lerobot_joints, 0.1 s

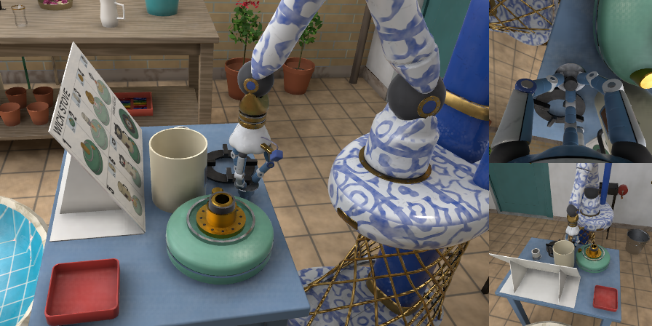R joints 23 25 -15 133 16 23 -24, 325 -193 778, 0 0 -100, 89 -45 0, 22, tips 0 -20 146, 18 10 147, -13 8 147. Torso joints 463. Base. Camera 849 486 1424, -49 -65 -58, -83 56 7
{"j1.pos": 22.7, "j2.pos": 25.0, "j3.pos": -14.9, "j4.pos": 133.5, "j5.pos": 16.2, "j6.pos": 23.0, "j7.pos": -24.4, "grip.pos": 15, "thumb_x.pos": 0.0, "thumb_y.pos": -20.1, "thumb_z.pos": 146.2, "index_x.pos": 18.0, "index_y.pos": 10.1, "index_z.pos": 146.9, "middle_x.pos": -13.4, "middle_y.pos": 8.0, "middle_z.pos": 146.9, "t1.pos": 463.5, "forward.pos": 0.0, "left.pos": 0.0, "turn_left.pos": 0.0}

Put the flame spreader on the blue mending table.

{"j1.pos": 21.5, "j2.pos": 23.1, "j3.pos": -16.2, "j4.pos": 133.5, "j5.pos": 15.0, "j6.pos": 25.0, "j7.pos": -23.3, "grip.pos": 28, "thumb_x.pos": 0.0, "thumb_y.pos": -31.2, "thumb_z.pos": 146.2, "index_x.pos": 27.0, "index_y.pos": 15.1, "index_z.pos": 146.9, "middle_x.pos": -26.4, "middle_y.pos": 15.0, "middle_z.pos": 146.9, "t1.pos": 463.6, "forward.pos": 0.1, "left.pos": 0.1, "turn_left.pos": 0.0}
